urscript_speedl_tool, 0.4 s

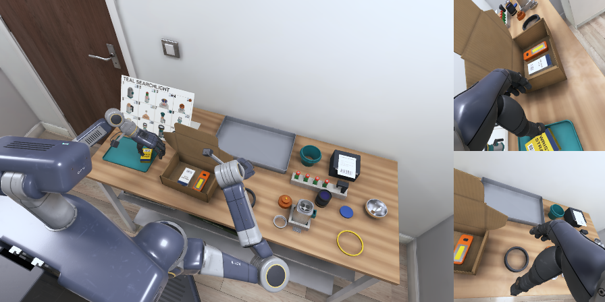R 38 874 546, -19 98 10, 63 4 77, 96, tips 15 -12 123, 21 106 124, 4 106 125, -13 107 122, -28 104 102. L -324 1017 747, 0 100 0, -99 0 14, 71, tips 15 -4 124, 21 -89 125, 4 -89 125, -13 -90 122, -28 -91 108. Base. Camera 1123, 1 80 60, 100 -1 0

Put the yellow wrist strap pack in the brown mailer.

speedl(in_tool([0.000, 0.000, 0.000, 0.00, 0.00, 0.00]), a=5) # right
rq_move(0) # right
set_thumb([0.000, 0.000, 0.000]) # right
set_index([0.000, 0.000, 0.000]) # right
set_middle([0.000, 0.000, 0.000]) # right
set_ring([0.000, 0.000, 0.000]) # right
set_little([0.000, 0.000, 0.000]) # right
speedl(in_tool([-0.121, 0.126, 0.081, 0.00, 0.00, -0.27]), a=5) # left
rq_move(68) # left
set_thumb([0.000, 0.000, 0.000]) # left
set_index([0.000, 0.000, 0.000]) # left
set_middle([0.000, 0.000, 0.000]) # left
set_ring([0.000, 0.000, 0.000]) # left
set_little([0.000, 0.000, 0.000]) # left
set_base([0.000, 0.000, 0.000])
